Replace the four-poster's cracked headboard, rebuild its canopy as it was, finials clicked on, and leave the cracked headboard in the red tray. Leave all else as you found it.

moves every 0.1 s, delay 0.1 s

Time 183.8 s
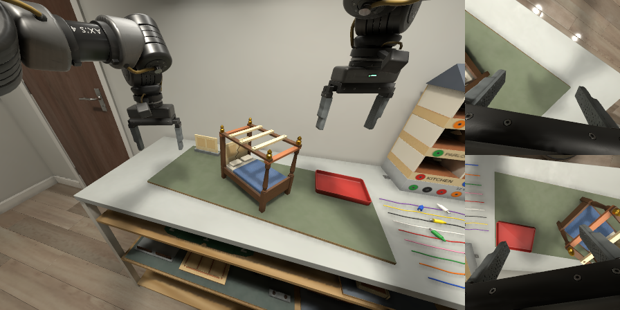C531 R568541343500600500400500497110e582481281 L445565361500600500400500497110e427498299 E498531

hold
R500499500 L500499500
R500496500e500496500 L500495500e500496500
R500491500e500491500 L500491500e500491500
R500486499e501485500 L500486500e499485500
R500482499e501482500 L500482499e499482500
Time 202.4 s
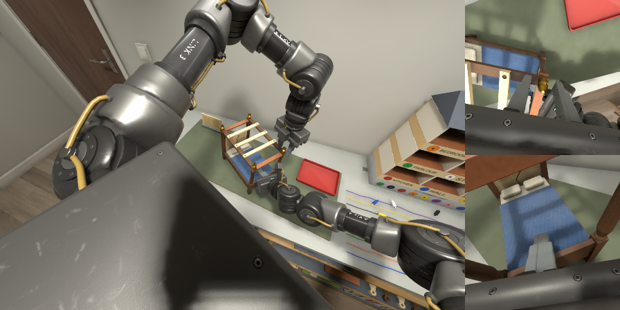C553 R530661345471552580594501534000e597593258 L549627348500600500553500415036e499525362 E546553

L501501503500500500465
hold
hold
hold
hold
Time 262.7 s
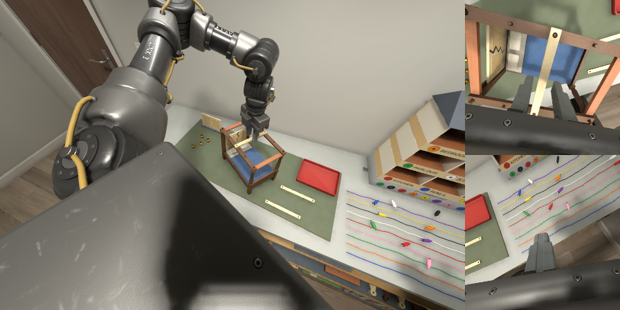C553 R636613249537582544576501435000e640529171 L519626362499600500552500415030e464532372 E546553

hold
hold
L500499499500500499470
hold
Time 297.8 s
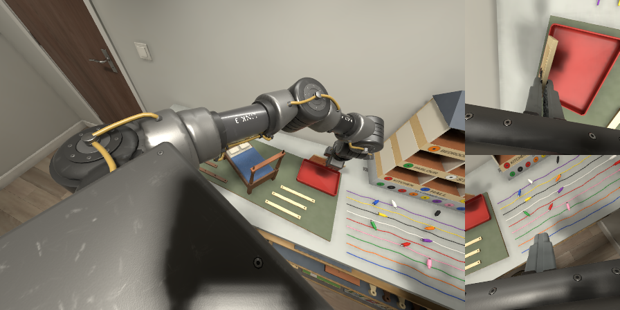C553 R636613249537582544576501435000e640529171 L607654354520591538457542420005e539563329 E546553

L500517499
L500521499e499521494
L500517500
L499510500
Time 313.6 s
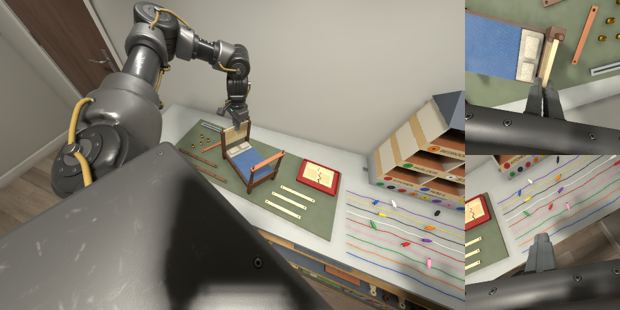C553 R636613249537582544576501435000e640530171 L504639387500600500448500585005e451540373 E546553

L500523500
L500514500
L500506500
hold
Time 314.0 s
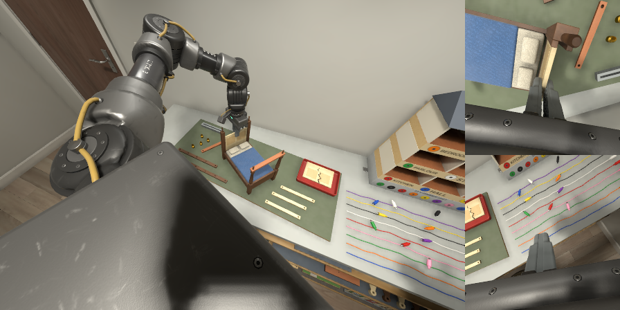C553 R636613249537582544576501435000e640530171 L504647387500600500448500585005e453546374 E546553

hold
hold
L500500500500500500520
hold
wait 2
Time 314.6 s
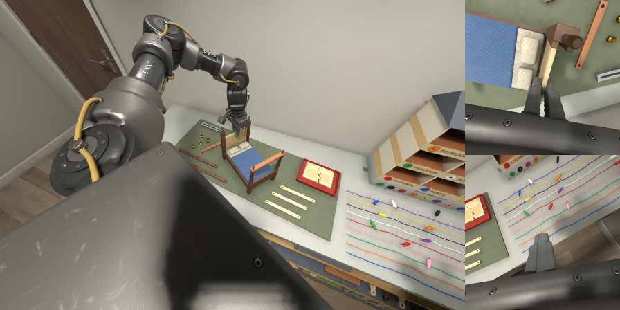C553 R636613249537582544576501435000e640530171 L504648387500600500448500585015e453546374 E546553

hold
hold
L500490500
L500479500
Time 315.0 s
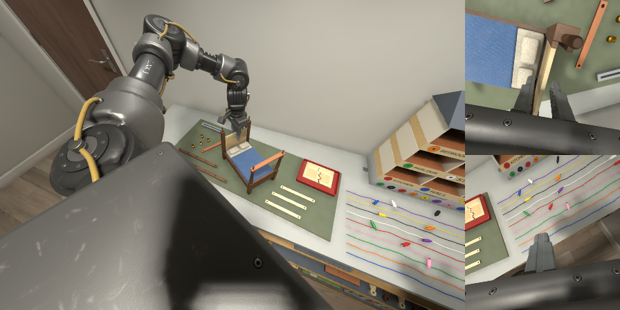C553 R636613249537582544576501435000e640530171 L504648387500600500448500585025e453546374 E546553

L500465500
L500457499
L500451499
L500452499500501500507
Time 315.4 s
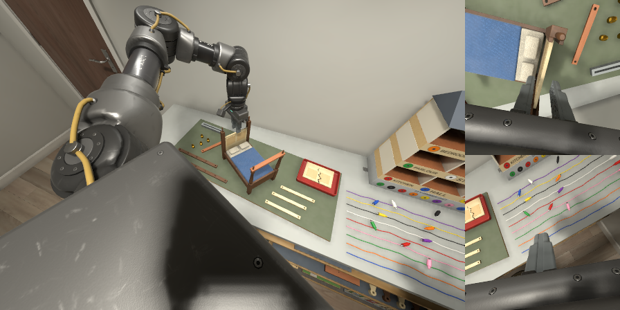C553 R636613249537582544576501435000e640530171 L504636387500600500448500585025e450541373 E546553

L497464501500508500500
L495479503500515500500
L491491504500520500500
L489495506500521500500
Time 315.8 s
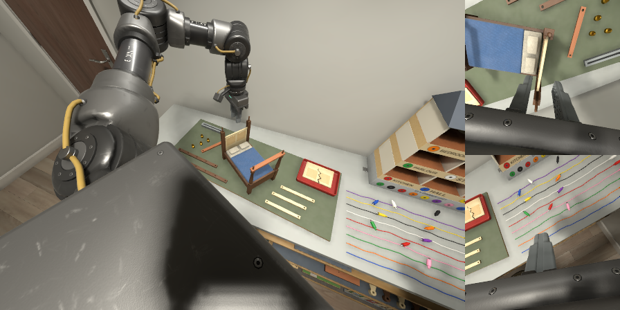C553 R636613249537582544576501435000e640530171 L503622387501600500456500590032e447534372 E546553

L487498506500522501500
L487499506500522501500e492496498
L487502505500522500500e491498498
L488504505500521500500e490499498
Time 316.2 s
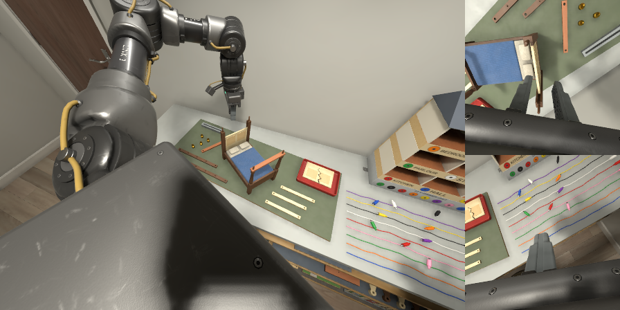C553 R636613249537582544576501435000e640530171 L499620389500600500480500598032e444533371 E546553

L488506505500521500500
L489508505500521500500
L490510505500522500500
L491511505501522500500
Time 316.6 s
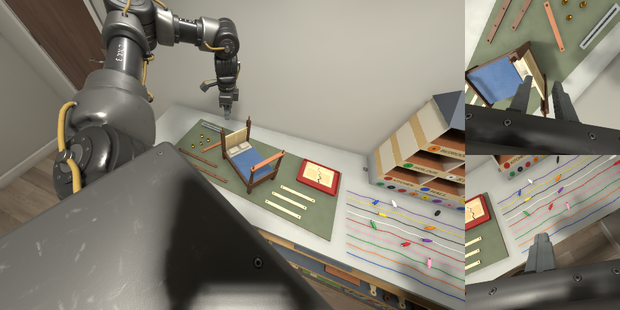C553 R636613249537582544576501435000e640529171 L494622391500600500512500599032e440533370 E546553

L492511504501522500500
L492512503500521500500
L493512503500521500500
L493513503500521500500
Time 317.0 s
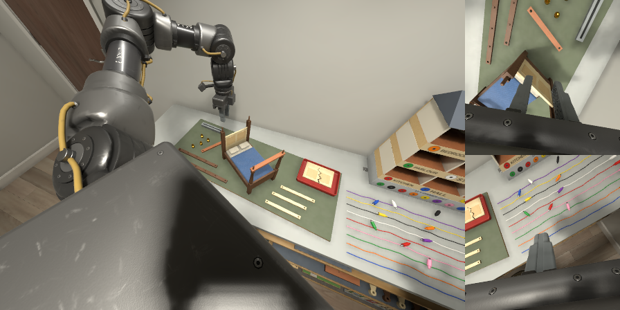C553 R636613249537582544576501435000e640529171 L491627393500600500541500591032e439535370 E546553

L494513503500522500500
L494513503500522500500
L495512502500521500500
L495513502501521500500e498510501
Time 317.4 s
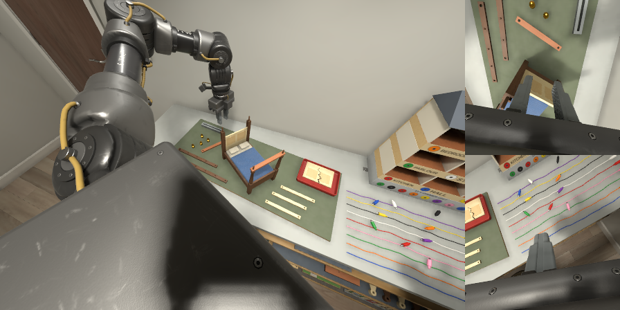C553 R636613249537582544576501435000e640529171 L488632394500600499565500576032e438538371 E546553

L496513502501521500500e496514501
L495513502500522500500e497514501
L495513502500522500500e496508500
L495513502500522500500e496508500
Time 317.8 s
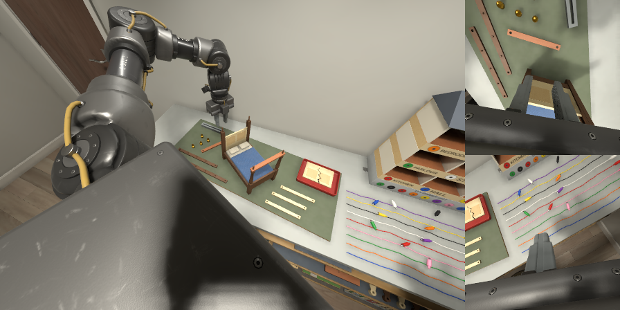C553 R636613249537582544576501435000e640530171 L487636395500600500582500558032e437542371 E546553

L496514502500521500500e498511501
L496513502500521500500
L496514502500521500500
L496514502500521500500
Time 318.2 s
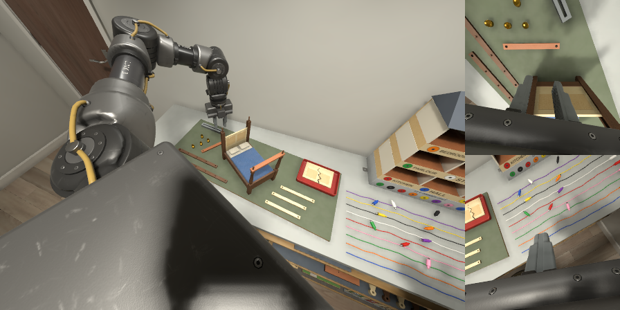C553 R636614249537582544576501435000e641530171 L485642396500600499595500531032e436546371 E546553

L496514502500522499500e497509500
L496513502501521499500e496511499
L495514501501521500500
L496513501500522500500
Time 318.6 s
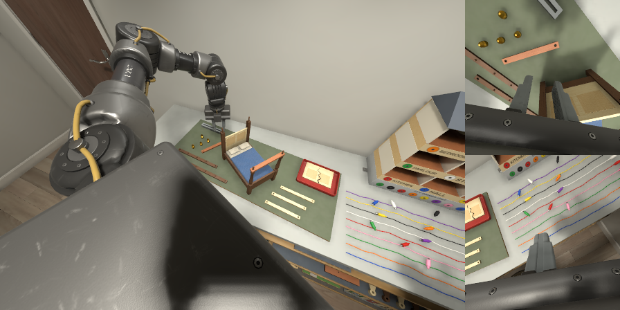C553 R636614249537582544576501435000e640530171 L483648396500600500600500500032e436549371 E546553

L496513502500522500500
L496513502500521500500
L496514502500521500500
Re500500501 L496514501500522500500e500509500
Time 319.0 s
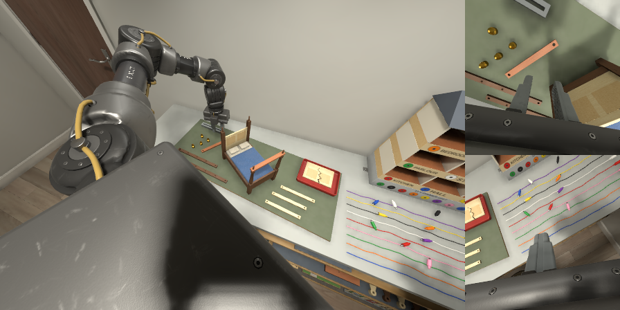C553 R636613249537582544576501435000e640529171 L482653397500600500596500471032e437551371 E546553

L496514501500522500500e500511500
L495513502500521500500e500509500
L495513502501521500500e501504500
L496514502501521500500
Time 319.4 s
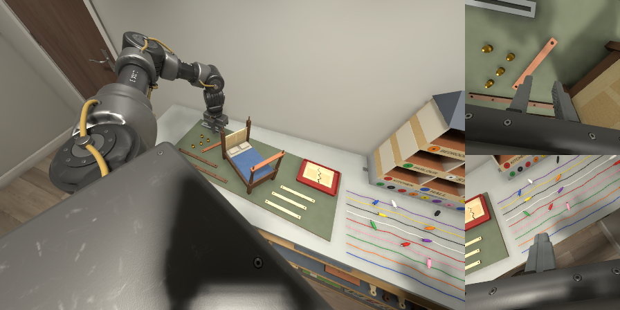C553 R636613249537582544576501435000e640530171 L480658398500600499585500448032e437555371 E546553

L497513502500522499500
L496514502500521500500e501511500
L495519502500518500500
L493524502500515500500
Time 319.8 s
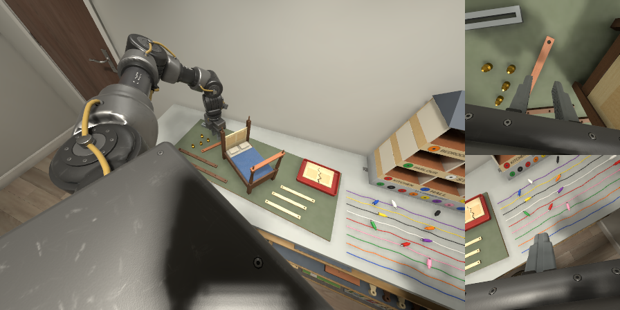C553 R636613249537582544576501435000e640529171 L479664399500600500564500423032e438557372 E546553

L494525503500509499500
L495522502
L498514501
L499506500
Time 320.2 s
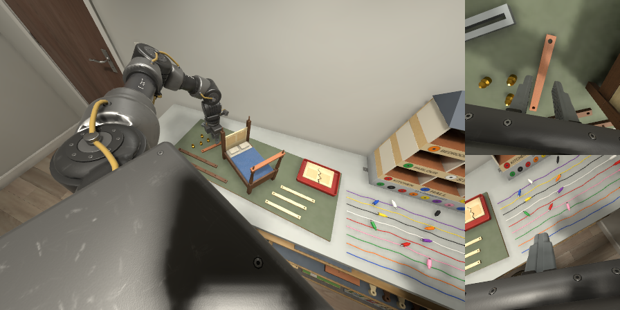C553 R636613249537582544576501435000e640529171 L476673399500600500553500415032e439562371 E546553

hold
hold
hold
L501507500500500501500
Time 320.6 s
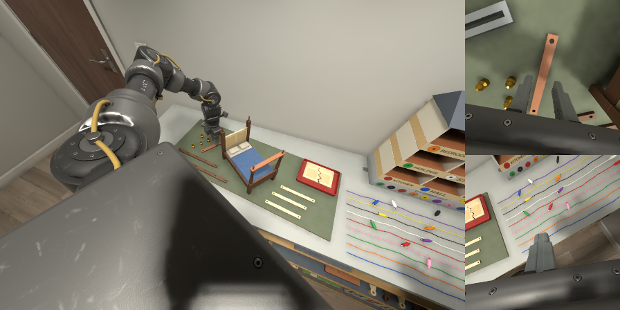C553 R636613249537582544576501435000e640529171 L476674400500600500553500415032e440563372 E546553

L501515500
L501519500
L500517500
L500510500
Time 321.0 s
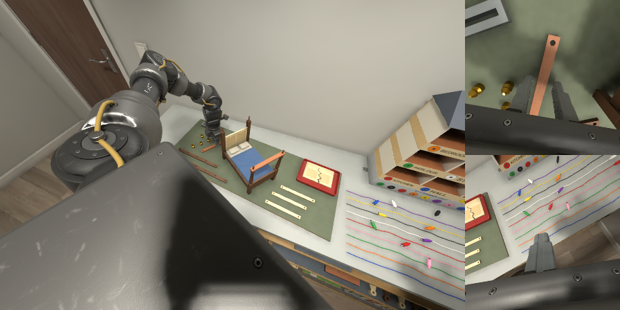C553 R636613249537582544576501435000e640529171 L476680400499600500553500415032e442566372 E546553

L499504500
hold
L500500500501500500468
hold
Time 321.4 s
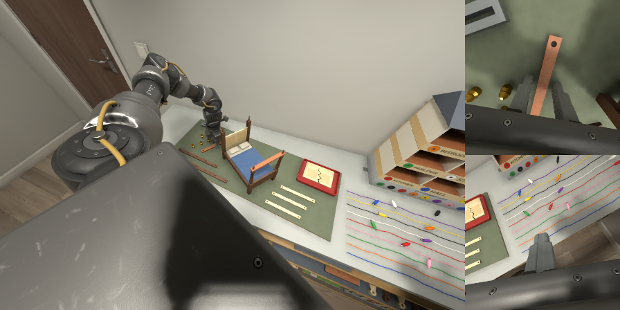C553 R636613249537582544576501435000e640529171 L476682400499600500553500415032e443568372 E546553

hold
hold
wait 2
L500497500
L500493500
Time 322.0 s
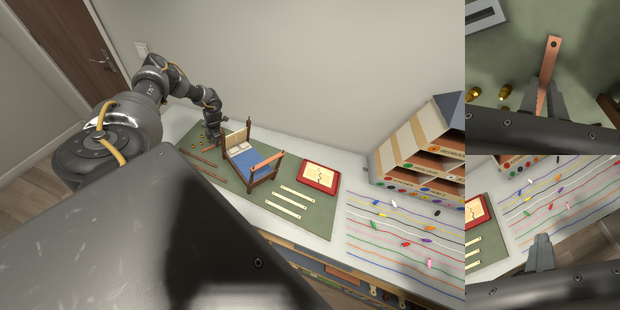C553 R636613249537582544576501435000e640529171 L476682400499600501553501415015e443567371 E546553

L502484499
L505475498
L509461496
L514450495
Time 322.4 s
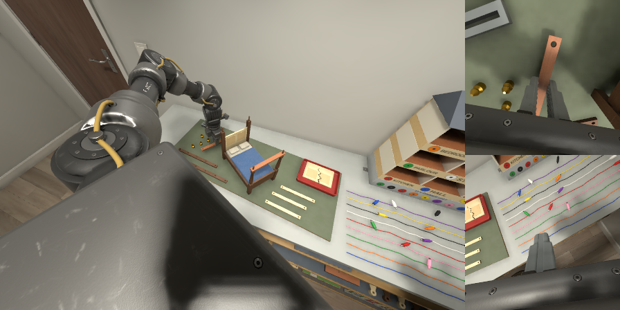C553 R636613249537582544576501435000e640529171 L477676399500600501553501415015e441564371 E546553

L516442494
L517441493499501501500
L517441493e498470501
L518441493e501470500
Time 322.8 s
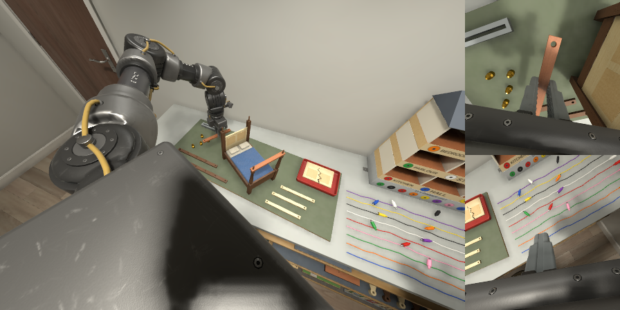C553 R636613249537582544576501435000e640530171 L482656397500600501553501415015e437554372 E546553

L519441492e502470499
L519443492e505471499
L524444490e513466499
L530450488e522463499
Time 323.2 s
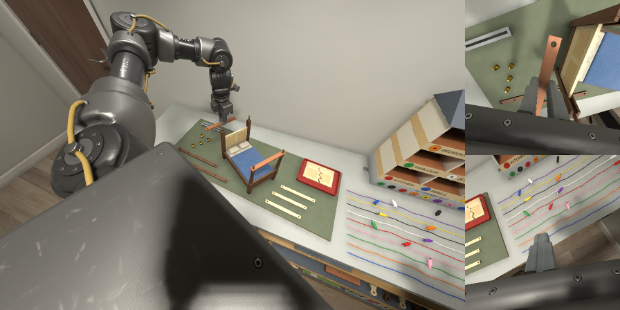C553 R636612249537582544576501435000e640529171 L489633395499600501552501415015e438542371 E546553

L535467486e530470500
L536484486e532482501
L528498489e524492501
L517505494
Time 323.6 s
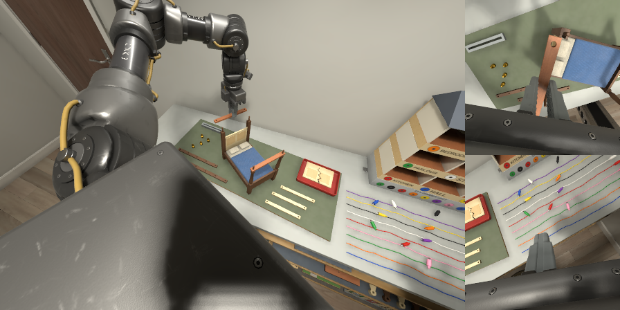C553 R636613249537582544576501435000e640530171 L502619390499600500552501415015e448532371 E546553

L506508498
L501509500
L499506500500500499500
hold
